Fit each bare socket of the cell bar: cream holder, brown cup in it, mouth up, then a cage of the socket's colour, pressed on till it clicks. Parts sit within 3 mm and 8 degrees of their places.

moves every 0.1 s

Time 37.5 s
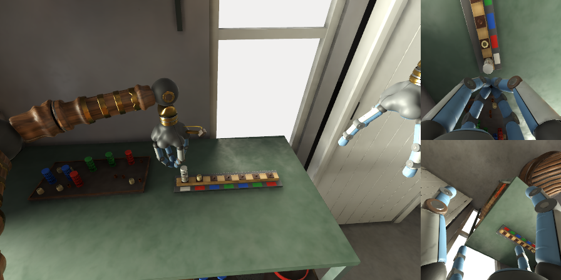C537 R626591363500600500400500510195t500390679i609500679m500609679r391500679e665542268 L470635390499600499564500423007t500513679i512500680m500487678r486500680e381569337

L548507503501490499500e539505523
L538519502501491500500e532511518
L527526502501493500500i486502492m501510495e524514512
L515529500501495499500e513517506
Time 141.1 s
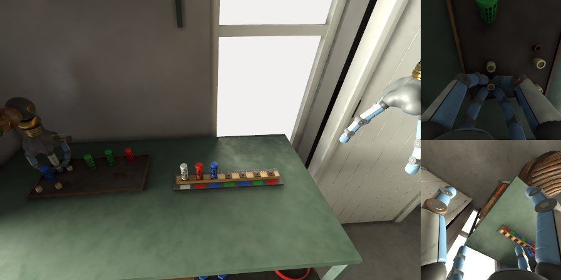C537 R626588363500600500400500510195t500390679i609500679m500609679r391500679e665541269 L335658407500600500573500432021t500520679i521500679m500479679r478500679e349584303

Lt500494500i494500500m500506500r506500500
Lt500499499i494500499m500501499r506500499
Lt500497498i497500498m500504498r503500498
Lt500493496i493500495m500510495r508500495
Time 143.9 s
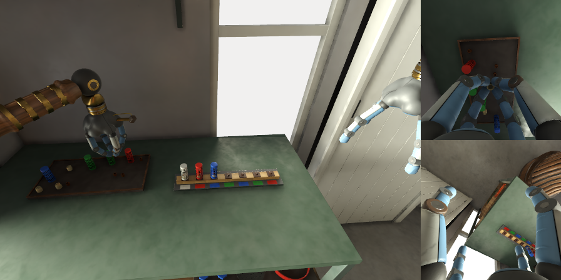C537 R626588363500600500400500510195t500390679i609500679m500609679r391500679e665541269 L408631402500600501574500433013t500515679i516500679m500482679r483500679e353573311

L553495495e518499522
L553495495500500499500e519498522
L554495495e521499523
L554495495e525498526
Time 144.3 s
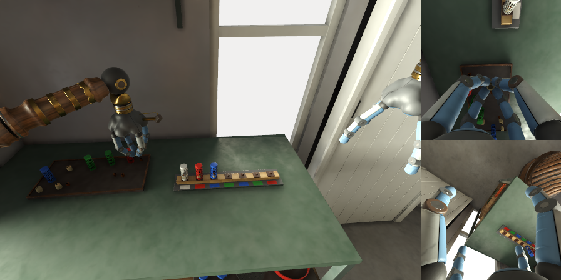C537 R626589363500600500400500510195t500390679i609500679m500609679r391500679e665541269 L432630400500600500575500433013t500515679i516500679m500482679r483500679e361572321

L553495495e527499526
L553494496e528497526
L553494496500499499500
L553495495
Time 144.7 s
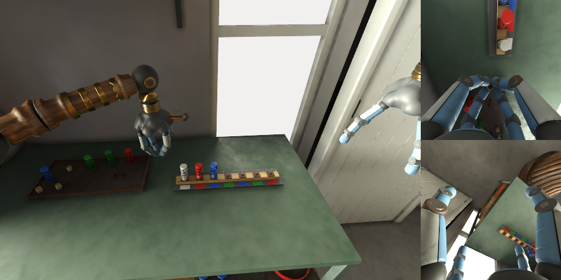C537 R626589363500600500400500510195t500390679i609500679m500609679r391500679e664541269 L455628398500600500575500434013t500515679i516500679m500482679r483500679e373571331

L553495495e534498524
L553495495e538495525
L553494495e540496524
L553495495e539498521
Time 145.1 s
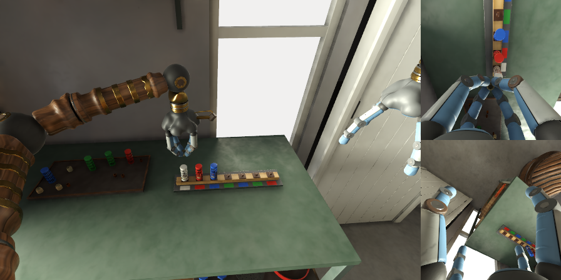C537 R626590363500600500400500510195t500390679i609500679m500609679r391500679e664541268 L479627397500600500575500434013t500515679i516500679m500482679r483500679e388570341

L552496495i486499492m499518490r514499492e541500520
L552497495e544498519
L552501495e545499517
L551509495500499500500e544505515
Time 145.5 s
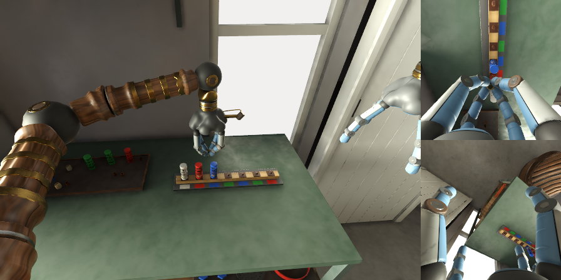C537 R625588363500600500400500510195t500390679i609500679m500609679r391500679e664540269 L503625395500600500575500434013t500515679i516500678m500482679r483499679e406566349

L546518496e541512512
L538529496e533516508
L526537496501500499500e524522505
L516535498e514521502
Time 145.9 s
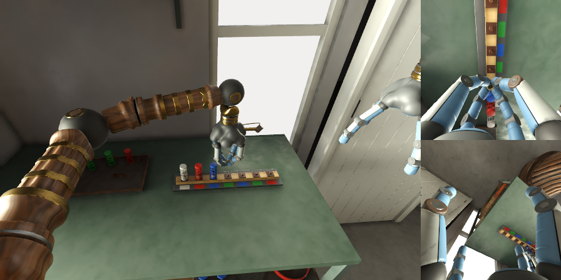C537 R625589363500600500400500510195t500390679i609500679m500609679r391500679e664541268 L518639394500600500576500435013t500515679i516500678m500482679r483499679e421574353

L507532498e509519501
L502526499e504515500
L500516499
L499509499
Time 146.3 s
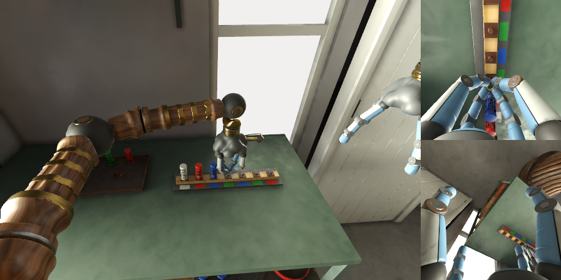C537 R625589363500600500400500510195t500390679i609500679m500609679r391500679e664541268 L520648394500600500576500435013t500515679i516500678m500482679r483499679e423579353

L499504499
hold
hold
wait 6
L497500499
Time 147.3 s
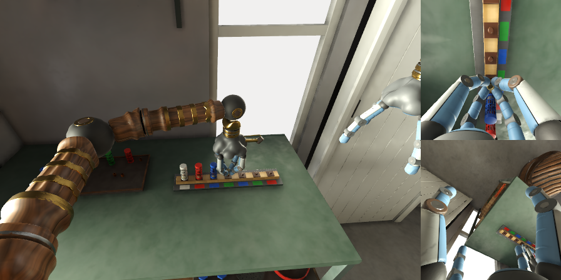C537 R625589363500600500400500510195t500390679i609500679m500609679r391500679e664541268 L520650394500600500576500435013t500515679i516500678m500482679r483499679e423580353

hold
hold
hold
L499500499t500490494m501518489
L499501499
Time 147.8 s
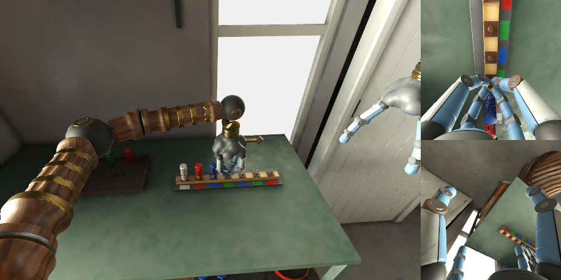C537 R625589363500600500400500510195t500390679i609500679m500609679r391500679e664541268 L519650394500600500576500435013t500515679i516500678m500482679r483499679e422580353

L499503499
L499504499
L499504499t500491496i489500494m500516492r512499494
L499504499t500493496i491500495m500514493r509499495
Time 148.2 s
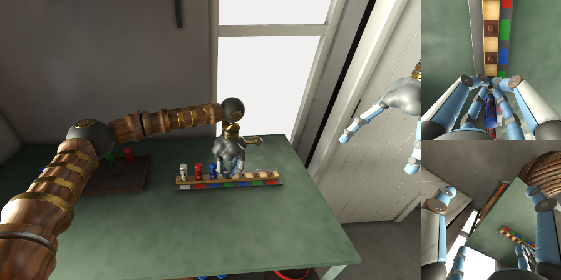C537 R625589363500600500400500510195t500390679i609500679m500609679r391500679e664541268 L519652394500600500576500435013t500515679i516500678m500482679r483499679e422581353

L499504499
L498504499t500492496i490499495m500515492r510499495
Li491499495m500514492r509499495
Li490499494m500515492r510499495
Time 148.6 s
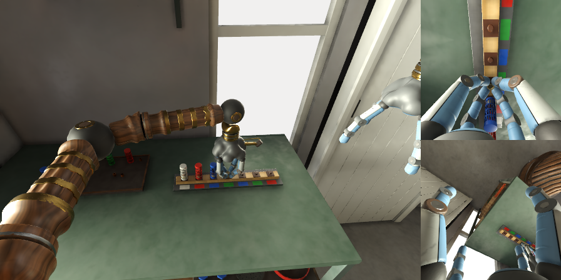C537 R625589363500600500400500510195t500390679i609500679m500609679r391500679e664541268 L519653394501600500576500435013t500515679i516500679m500483679r483499679e422583353

Lt500490495i488499493m500515491r511499494
Li487499492m500517490r513499493
Lt500489494i486499492
Lt500494497i493500496m500509495r507500496
Lt500501500i500500501m500500501r499500500
Li501500500m500499500
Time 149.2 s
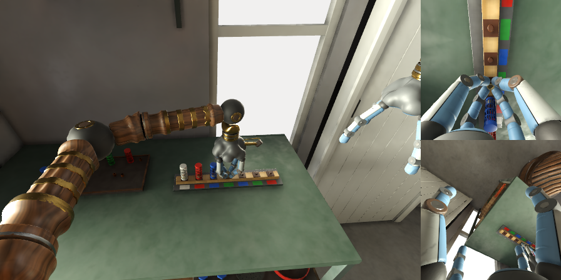C537 R625589363500600500400500510195t500390679i609500679m500609679r391500679e664541269 L519653394501600500576500435014t500516680i517501679m501482679r483500679e422583353

Lt500502500i501500500m500498500r498500500
Lt500502500i502500499m500498499r498500500
Lt500502500i502499500m500497500r497500500
Lt500507499i507499499m500494500r494500500
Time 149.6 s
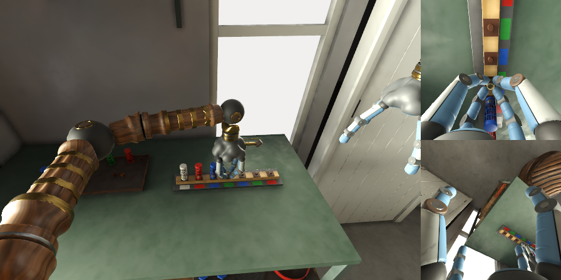C537 R625589363500600500400500510195t500390679i609500679m500609679r391500679e664541269 L519653394500600500576500435019t500519680i519501679m501480679r480500679e422582353

Lt500506499i506499500m499496500r496500500
Lt500504499i504500500
Li501500501
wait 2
L499495499
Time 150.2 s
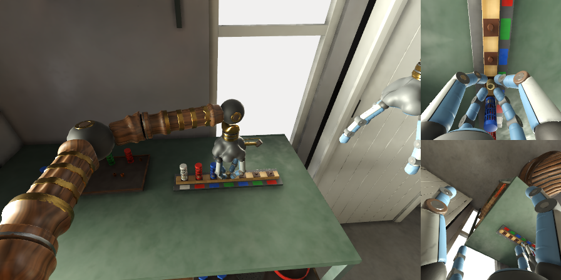C537 R625589363500600500400500510195t500390679i609500679m500609679r391500679e664541268 L519653394500600500576500435028t500524679i524500679m500476679r477500679e422582353

L499489499
L498479499e501489501
L496470499e502483502
L492460499500501500500e498478501
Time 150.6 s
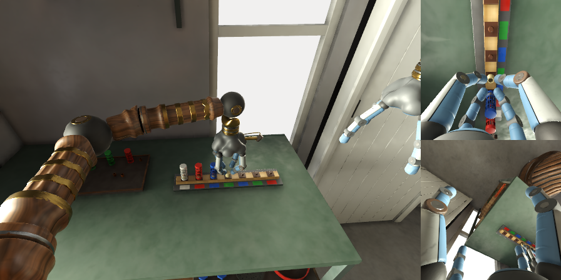C537 R625589363500600500400500510195t500390679i609500679m500609679r391500679e664541268 L519645394500600500576500435028t500524679i524500679m500476679r477500679e421577353

Re499501504 L486453499500502500500e493477499
L476454500500502500500e485479497
L466462500e476483494
L456474501499502500500e468490491
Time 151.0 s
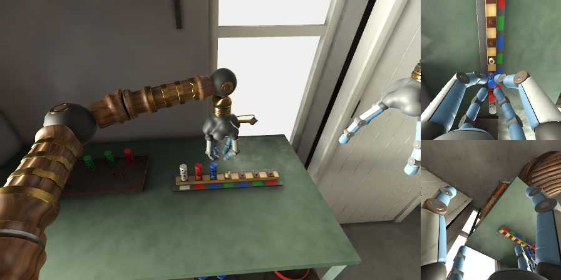C537 R625589363500600500400500510195t500390679i609500679m500609679r391500679e664541269 L509626394501600501574500433028t500524679i524500679m500476679r477500679e413568352

L449486501e463495488
L445496501500502500500
L444504501500502500500
L445507501499502500500e462507483
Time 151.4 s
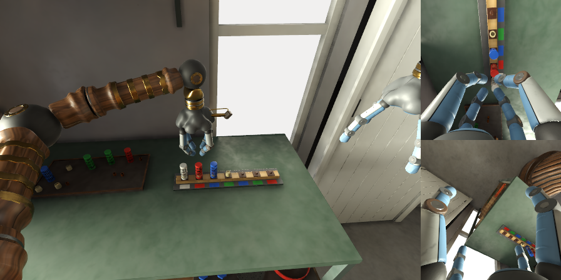C537 R625588363500600500400500510195t500390679i609500679m500609679r391500679e664540269 L489623395501600501572500431028t500524679i524500679m500476679r477500679e394567345

L445508501499502501500e464505481
L445509501500502501500e464507479
L445510500e466509478
L445507501500501500500e468505477
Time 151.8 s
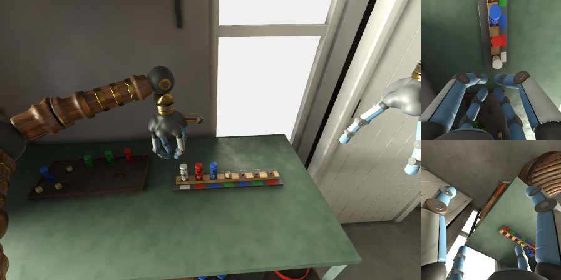C537 R626589363500600500400500510195t500390679i609500679m500609679r391500679e664541268 L462628396501600500570500429028t500524679i524500679m500476679r477500679e377571334

L445508501500502500500
L445508501500502501500
L445509501500502501500e475507477
L446509501500502500500e476505476
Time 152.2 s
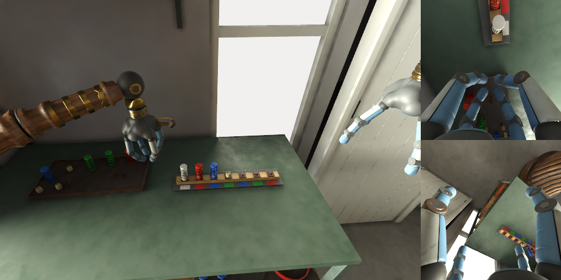C537 R626589363500600500400500510195t500390679i609500679m500609679r391500679e665541269 L442632396501600500568500427028t500524679i524500679m500476679r477500679e364574323

L446508501e479503478
L450507500500501501500
L457506500500501501500
L465504500
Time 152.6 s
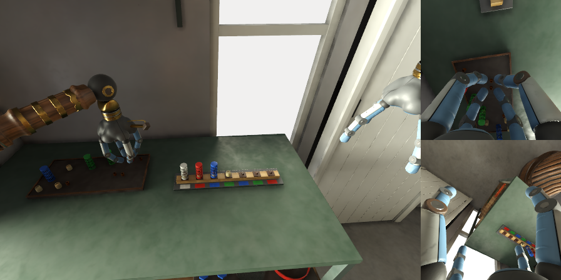C537 R626588363500600500400500510195t500390679i609500679m500609679r391500679e665540269 L417635397501600500566500425029t500524679i524500679m500476679r477500679e355575313

L473504500
L482502500e497498496
L489501499
hold
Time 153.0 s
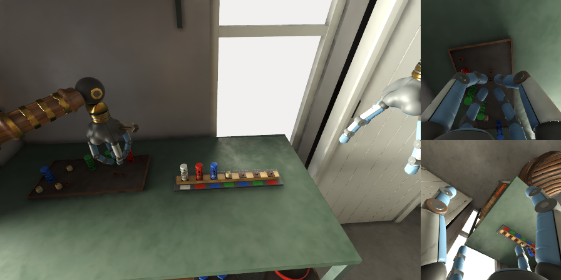C537 R626588363500600500400500510195t500390679i609500679m500609679r391500679e665541269 L409637397501600500566500425029t500524679i524500679m500476679r477500679e352576309

L500500499500501500500
hold
hold
hold
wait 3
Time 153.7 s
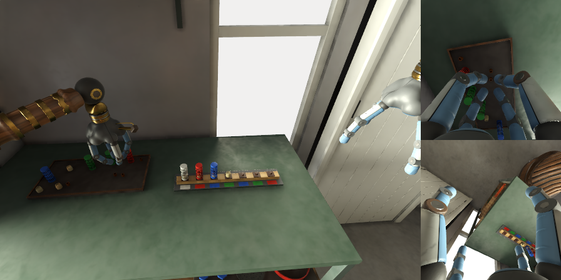C537 R626589363500600500400500510195t500390679i609500679m500609679r391500679e665541269 L408637397501600500566500425029t500524679i524500679m500476679r477500679e352576309

L501499499
hold
hold
hold
L500503499i498500499m500502499r501500500
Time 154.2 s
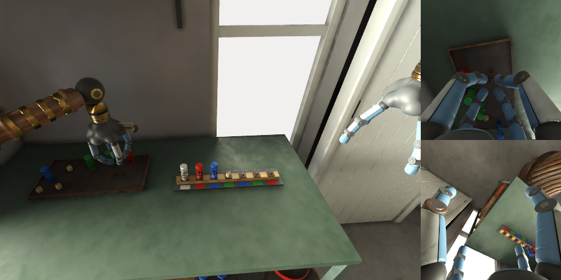C537 R626589363500600500400500510195t500390679i609500679m500609679r391500679e665541269 L408637397501600500566500425028t500524679i524500679m500476679r477500679e352576309

L500509499t500497498i493500497m500506497r505500497
L500517499t500498500i498500500m500502500r502500500
L499523499t500499500i497500499m500502499r502500499
L499529499t500496498i494500497m500506497r506500497
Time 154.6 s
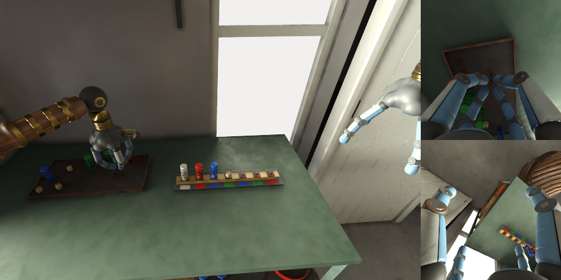C537 R626589363500600500400500510195t500390679i609500679m500609679r391500679e665541269 L408646397501600500566499425023t500522678i520500678m500480678r479500678e352581309

L500532498t500499501i501500501m500499501r499500501e502516500
L500528498t500499500i498500500m500502500r502500500
L500521499t500497499i494500498m500505498r505500498
L500514499t500501501i503500501m500498501r498500501
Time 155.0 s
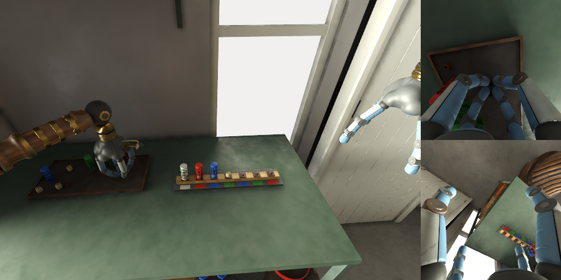C537 R626588363500600500400500510195t500390679i609500679m500609679r391500679e665541269 L408657397501600500566499425016t500519677i516500676m500484676r484500676e353587308

L500508499m500496502
L500503499
hold
hold
Lt500494500i496500500m500505500r504500501
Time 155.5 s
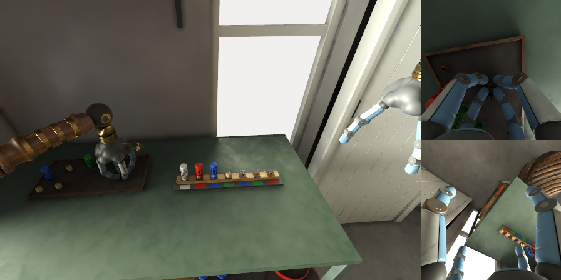C537 R626588363500600500400500510195t500390679i609500679m500609679r391500679e665541269 L408659397501600500566500425023t500522679i522500679m500479679r479500678e353588308

hold
L500500499t500494500i495500500m500505500r505500500
Lt500494500i495500500m500505500r506500500
Lt500494500i495500500m500505500r506500500
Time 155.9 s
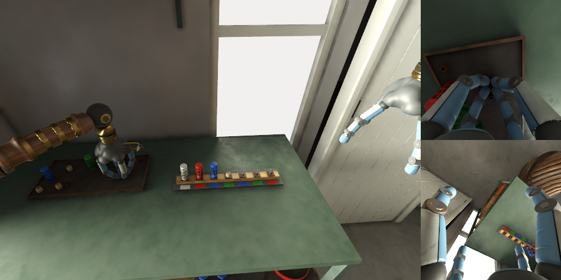C537 R626588363500600500400500510195t500390679i609500679m500609679r391500679e665541269 L408659397501600500566500425010t500514680i516500679m500484679r485500679e353589308

L500499499t500494500i495500500m500505500r506500500
Lt500500499i495500500m500501499r501500499
Lt500496497i497500498m500505497r505501497
Lt500493495i493500495m500510494r510501494
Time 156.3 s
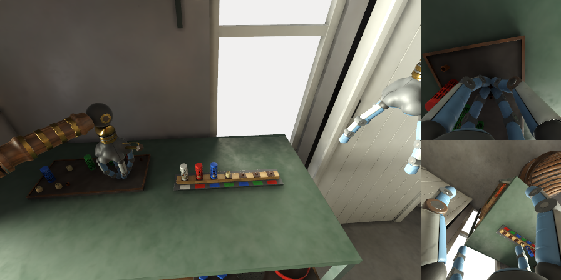C537 R626589363500600500400500510195t500390679i609500679m500609679r391500679e665541269 L408659397501600500566500425008t500513679i514500679m500485680r486500680e353588308

Lt500489495i489500493m500514493r514501493
Li488500493m500514492r514500492
Lt500490495
hold
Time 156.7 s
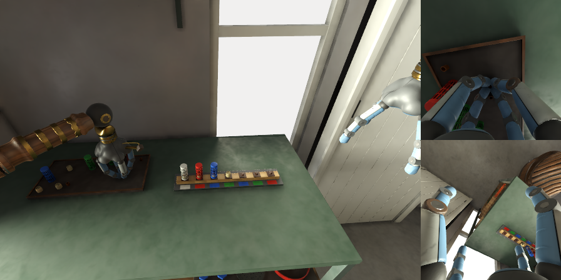C537 R626588363500600500400500510195t500390679i609500679m500609679r391500679e665541269 L408659397501600500566500425006t500512680i514500679m501486679r487499679e353589308

hold
L500494499
L501489499
L507482499i488499493m498513492r512502493
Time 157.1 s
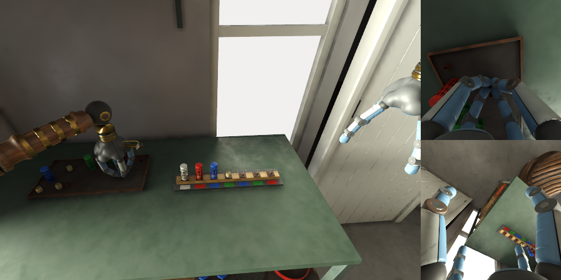C537 R626588363500600500400500510195t500390679i609500679m500609679r391500679e665541269 L409656397501600500566499425006t500512679i514500679m501486679r487499679e353588308

L516476499500499500500e506487511
L530474498e510485516
L542476498500499500500e516489522
L550480498500498500500e521492526
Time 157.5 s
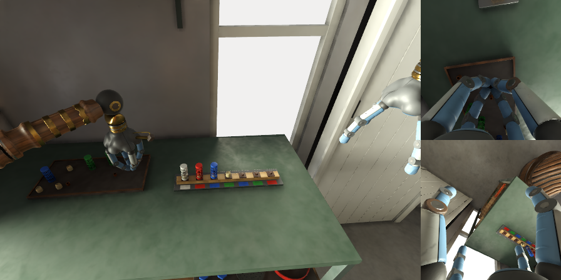C537 R626589363500600500400500510195t500390679i609500679m500609679r391500679e665541269 L423646397501600500567500426006t500512679i513500678m500486679r487500679e356582314

L552482498500498500500e524492528
L553484497500498500500e527494529
L554485497500498500500e529494529
L554486497e530492528
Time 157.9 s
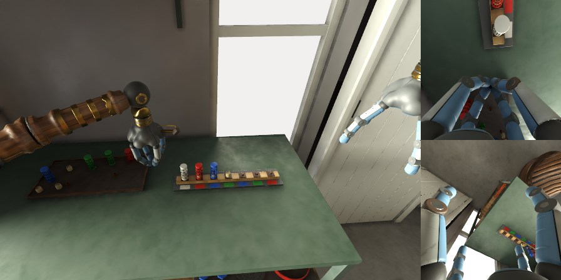C537 R626588363500600500400500510195t500390679i609500679m500609679r391500679e664541269 L447639396500600500569500428006t500512679i513500678m500486679r487500679e367578326

L553486497500498499500e533492528
L553486498500498499500
L553486498500498499500
L553486497500498500500e539493525
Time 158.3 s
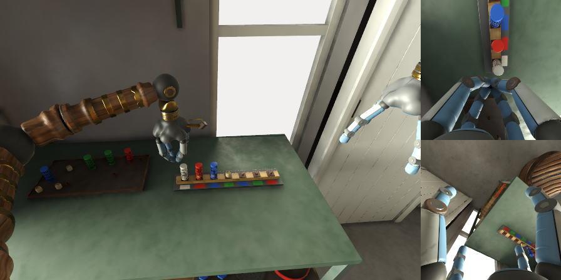C537 R626588363500600500400500510195t500390679i609500679m500609679r391500679e664541269 L471633396500600500572500430006t500512679i513500678m500486679r487500679e381575337

L553486497500498500500e541489524
L553486497e542491522
L553488497500499499500e544495520
L554490497500498499500m499513494r513500493e545495518
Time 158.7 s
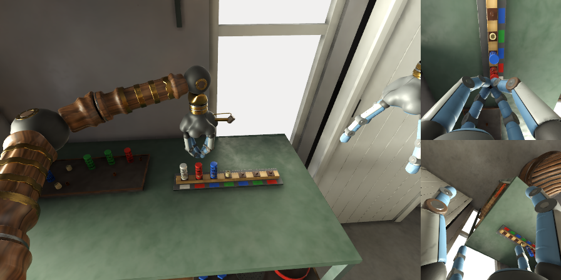C537 R626588363500600500400500510195t500390679i609500679m500609679r391500679e664540268 L492627395500600500573500432006t500512679i513500678m500486679r487500679e399570347

L553497497501498499500e545499516
L548508497501498500500e543504513
L541519497e539509510
L530529498501499499500e527516506
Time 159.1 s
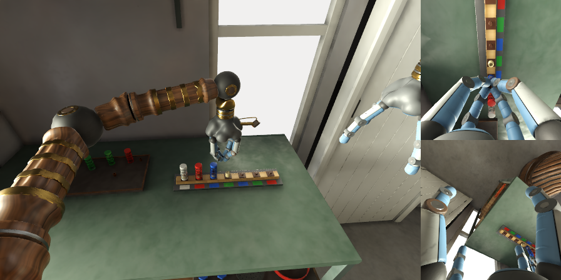C537 R625589363500600500400500510195t500390679i609500679m500609679r391500679e664541268 L515633394499600500575500434006t500511679i513500678m500485680r487499679e418571353

L519535499501499499500e518521503
L509533499e511522501
L503526499e506517500
L500518498e503510500
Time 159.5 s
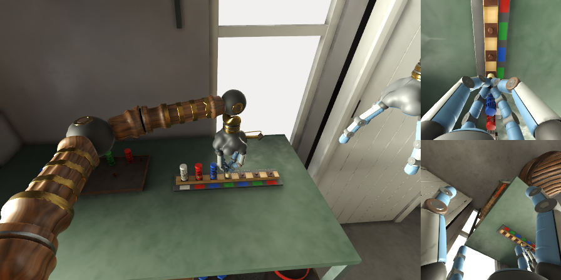C537 R625589363500600500400500510195t500390679i609500679m500609679r391500679e664541268 L519646394500600500576500434006t500511679i513500678m500485680r487499679e423579353

L499511499
L499504499500499499500
hold
hold
hold
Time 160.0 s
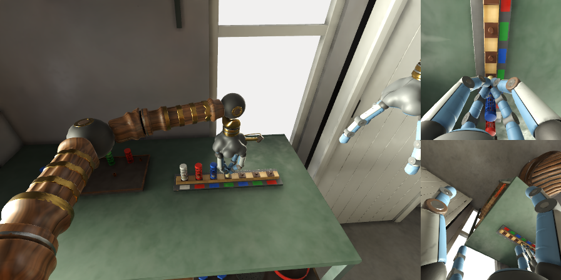C537 R625589363500600500400500510195t500390679i609500679m500609679r391500679e664541268 L519648394501600500576500435006t500511679i513500678m500485680r487499679e422581353

hold
Li489499494m499514492r513501493
hold
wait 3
L498499499
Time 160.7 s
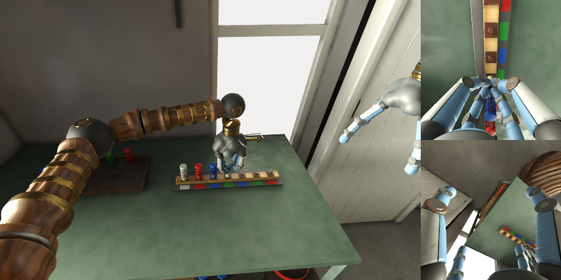C537 R625589363500600500400500510195t500390679i609500679m500609679r391500679e664541268 L519648394501600500576499435006t500511679i513499678m500485680r487499679e422581353

hold
hold
hold
L499500499
L499502499
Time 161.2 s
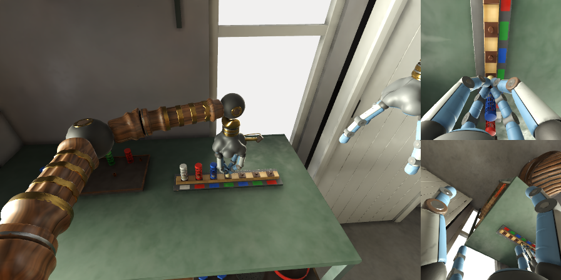C537 R625589363500600500400500510195t500390679i609500679m500609679r391500679e664541268 L519649394501600500576499435006t500511679i513499678m500485680r487499679e422581353

L499503499
L499503499
L499503499
L498503499
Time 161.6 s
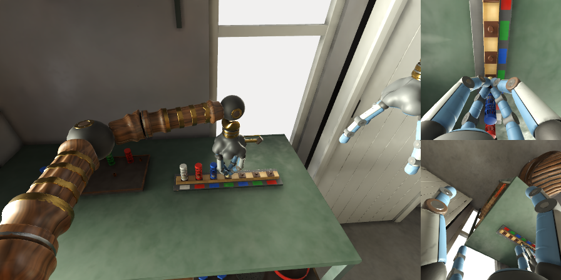C537 R625589363500600500400500510195t500390679i609500679m500609679r391500679e664541268 L519650394501600500576499435006t500511679i513499678m500485680r487499679e422582353

L498502499
L499501499
L499501499
hold
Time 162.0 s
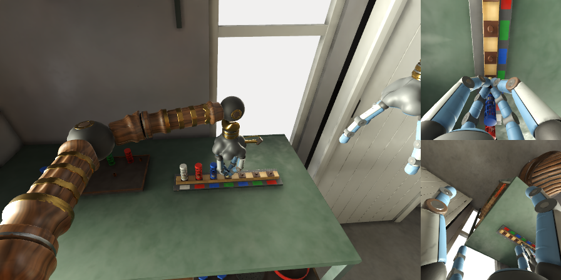C537 R625589363500600500400500510195t500390679i609500679m500609679r391500679e664541269 L519651394501600500576499435006t500511679i513499678m500486679r487499679e422583353

hold
Lt500495497i495500497m499507496r507500496
Lt500499500i499500500m500501500r501500500
Lt500501500i501500500m500499500r499500500
